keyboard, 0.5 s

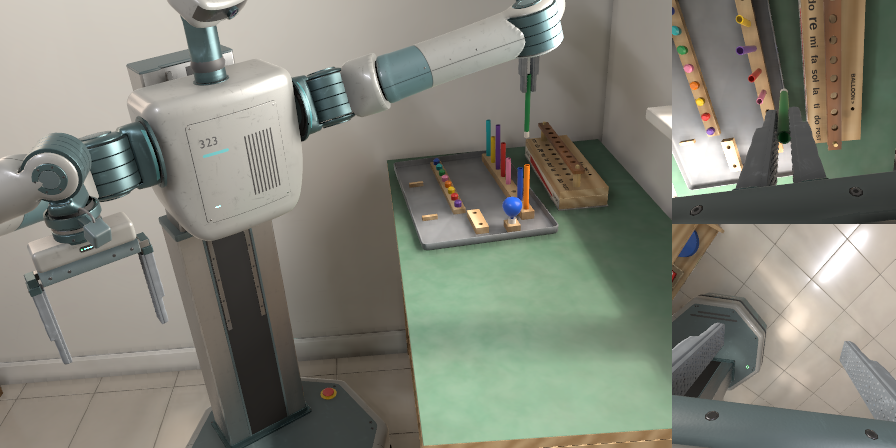R -382 545 751, 0 100 0, -85 0 -53, 128. L 430 551 1645, -1 100 0, 100 1 3, 12. Base. Camera 833, -6 48 88, 99 12 0

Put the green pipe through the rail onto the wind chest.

L> d60 r15 w89 e1 x12
